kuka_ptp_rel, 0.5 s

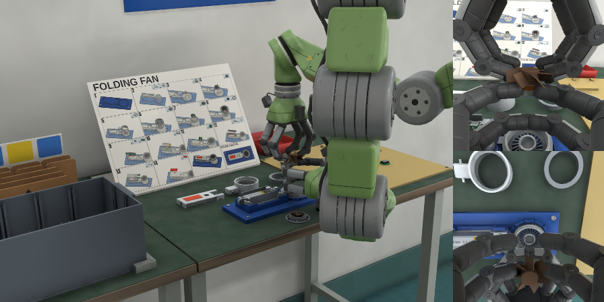R joints -12 -19 66 64 123 144 -124, 464 -114 878, 0 0 -100, -19 -98 0, 19, tips 18 -17 131, 18 18 130, -18 21 133, -18 -21 132. L joints -65 -15 17 73 61 63 3, 447 -111 854, 98 -22 0, -22 -98 0, 8, tips 18 11 130, 18 -13 130, -18 -5 129, -18 5 129. Torso joints 714. Base. Camera -369 913 1327, 68 -67 -31, -71 -70 -3

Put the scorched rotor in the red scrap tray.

R: PTP_REL {A1 0.04, A2 -0.65, A3 2.97, A4 -1.18, A5 -1.91, A6 2.43, A7 -1.95}
R: GRIP(19.1)
R: SET_middle({middle_x 0.0, middle_y -3.7, middle_z -3.4})
R: SET_ring({ring_x 0.0, ring_y 3.0, ring_z -2.0})
L: GRIP(0.0)
